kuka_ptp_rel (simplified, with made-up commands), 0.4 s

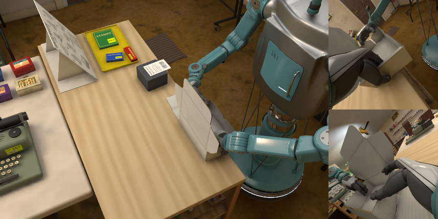R joints 3 22 -12 93 117 -39 -16, 451 -107 838, 3 100 -9, 100 -2 8, 74, tips 16 3 126, 21 91 126, 6 93 125. L joints 87 38 -109 90 -66 38 122, 466 107 795, 0 0 -100, 3 100 0, 26, tips 16 -29 123, 21 -70 125, 4 -71 125. Torso joints 277. Base. Camera 994 656 1899, -29 -58 -76, -89 45 -1

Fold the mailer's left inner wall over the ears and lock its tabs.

R: GRIP(74.7)
L: PTP_REL {A1 -0.06, A2 0.33, A3 0.17, A4 -0.10, A5 0.23, A6 0.28, A7 -0.50}
L: GRIP(6.8)
L: SET_thumb({thumb_x 0.2, thumb_y -5.3, thumb_z -1.2})
L: SET_index({index_x 0.2, index_y 4.0, index_z -1.6})
L: SET_middle({middle_x 0.0, middle_y 2.9, middle_z -0.7})
